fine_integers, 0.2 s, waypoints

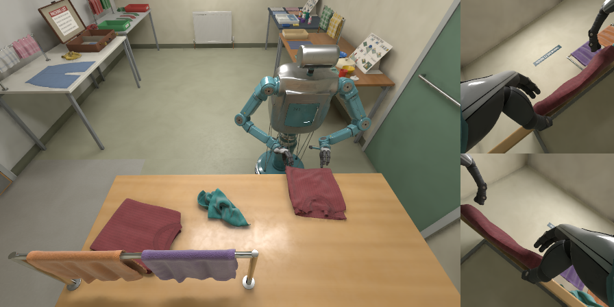R 467 -119 806, 87 24 -44, 42 12 90, 57, tips 15 11 125, 21 83 126, 4 83 125. L 467 96 807, 87 -24 -44, -42 11 -90, 57, tips 15 -11 124, 21 -83 125, 4 -83 125. Base. Camera 1320 -480 1793, -70 0 -72, 0 100 -1
46749,-11860,80646,13487,17717,11040,5659,1513,1107,12486,2121,8259,12564,363,8272,12544,46711,9553,80672,-13517,17667,-11068,5689,1476,-1099,12431,2147,-8289,12499,397,-8285,12494,0,0,0

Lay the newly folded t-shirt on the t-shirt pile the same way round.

50240,-10992,80598,13439,17526,11131,5679,1555,1071,12483,2117,8287,12564,368,8273,12549,50289,8611,80641,-13480,17568,-11189,5697,1488,-1137,12430,2141,-8234,12499,402,-8290,12498,51,-27,-1
